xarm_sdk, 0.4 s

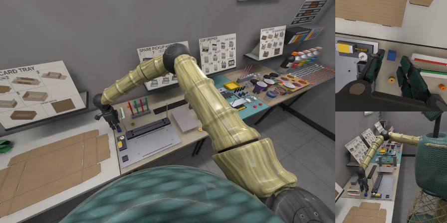R 662 266 90, -2 -1 -100, 100 9 -2, 42. Base. Head -11 48. Camera 129 -15 759, 65 -13 -75, -19 -98 0
arm.set_servo_cartesian([662.2, 265.8, 90.3, -179.1, 0.3, 95.1])
arm.set_gripper_position(316)
base.move(0.0, 0.0, 0.0)
head.move(-11.0, 48.2)

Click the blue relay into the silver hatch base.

arm.set_servo_cartesian([661.7, 267.0, 73.1, -180.1, -0.2, 97.3])
